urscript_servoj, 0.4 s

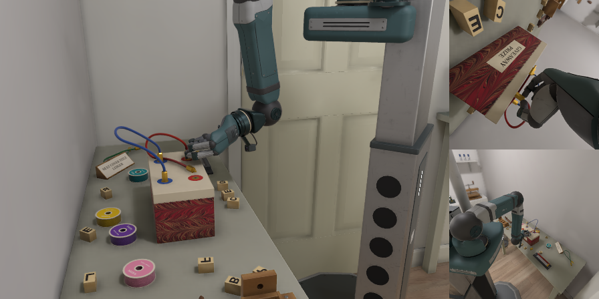R joints -66 83 108 -89 -83, 301 475 931, 85 46 -24, -48 87 -4, 0, tips 15 37 106, 19 57 107, 7 45 65. Torso joints 870. Base. Camera -278 1175 1241, 52 -79 -32, -84 -55 -2
servoj([-1.1603, 1.4525, 1.8879, -1.5518, -1.4548])
rq_move(255)
set_thumb([0.015, 0.037, 0.106])
set_index([0.019, 0.057, 0.107])
set_middle([0.007, 0.045, 0.065])
set_torso([0.870])
set_base([0.000, 0.000, 0.0000])

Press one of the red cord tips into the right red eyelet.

servoj([-1.1747, 1.4355, 1.9323, -1.5766, -1.4544])
rq_move(210)
set_thumb([0.018, 0.025, 0.108])
set_index([0.017, 0.068, 0.108])
set_middle([0.007, 0.044, 0.074])
set_base([0.000, 0.000, -0.0002])
